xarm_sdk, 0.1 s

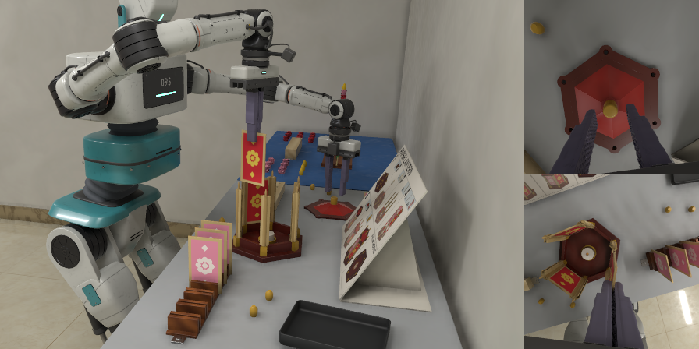R 440 -85 312, 0 0 -100, -26 -96 0, 2. L 563 331 73, 0 0 -100, 96 -27 0, 40. Base. Camera 869 -1168 559, -33 90 -28, 93 36 3
right.set_servo_cartesian([440.2, -84.6, 311.7, 180.0, 0.0, -15.4])
right.set_gripper_position(12)
left.set_servo_cartesian([563.0, 330.7, 72.6, 179.9, 0.0, 74.4])
left.set_gripper_position(267)
base.move(0.0, 0.0, 0.0)

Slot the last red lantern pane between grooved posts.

right.set_servo_cartesian([440.2, -84.6, 294.7, 179.9, 0.0, -15.3])
right.set_gripper_position(0)
left.set_servo_cartesian([563.1, 330.9, 72.7, 180.0, 0.0, 74.4])
base.move(-0.2, 0.0, 0.0)
